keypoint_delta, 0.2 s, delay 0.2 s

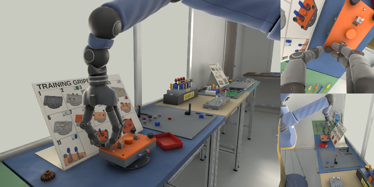R -121 258 577, 4 100 -1, 97 -4 -25, 25, tips 0 -24 177, 15 23 178, -15 23 178. Base. Camera 342, 0 19 98, 100 1 0

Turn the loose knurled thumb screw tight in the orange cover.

R502500494508499472488499539t500499500i500500500m500500500 B500500500
